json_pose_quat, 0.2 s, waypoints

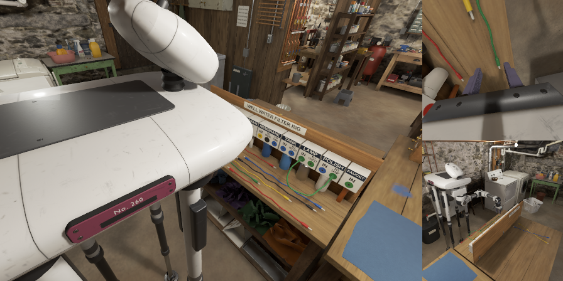R 586 375 962, 1 15 -99, -100 2 -1, 48. Base. Camera -38 -396 1625, 52 62 -59, 79 -62 4
{"arm": {"position": [0.586, 0.375, 0.962], "rotation": [0.057, -0.699, 0.711, 0.049], "gripper": 0.048}, "base": [0.000, 0.000, 0.000]}

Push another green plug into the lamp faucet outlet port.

{"arm": {"position": [0.579, 0.400, 0.935], "rotation": [0.051, -0.723, 0.687, 0.050]}}
